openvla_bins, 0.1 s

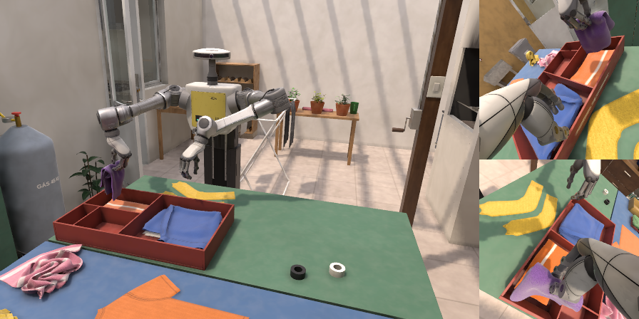R -554 31 1527, -42 80 42, 85 51 -11, 8, tips 15 29 134, 25 51 135, 9 56 137, -12 52 132. L -225 64 1545, 4 91 40, 68 -32 66, 34, tips 14 -26 134, 25 -76 135, 7 -76 135, -12 -77 132. Base. Camera 1595, 2 -94 -34

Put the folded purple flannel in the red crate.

126 130 128 128 128 128 0 128 128 128 128 128 128 128 128 128 128 128 128 128 128 128 128 128 128 85 128 128 128 128 128 128 128 128 128 128 128 128 128 128 128
